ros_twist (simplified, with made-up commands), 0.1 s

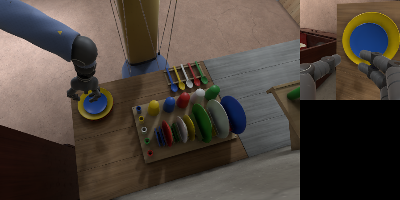R 561 -502 168, -1 -33 -94, 6 94 -33, 38, tips 0 -31 177, 15 30 178, -15 29 178. Base. Camera 983 -314 927, -37 14 -92, 33 94 1

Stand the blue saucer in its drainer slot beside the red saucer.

twist: {linear: {x: -0.044, y: -0.101, z: -0.067}, angular: {x: 0.00, y: 0.00, z: 0.00}}
gripper: {position: 0.038}
thumb: {thumb_x: 0.000, thumb_y: 0.000, thumb_z: 0.000}
index: {index_x: 0.000, index_y: 0.000, index_z: 0.000}
middle: {middle_x: 0.000, middle_y: 0.000, middle_z: 0.000}
cmd_vel: {linear: {x: 0.001, y: 0.001}, angular: {z: 0.01}}
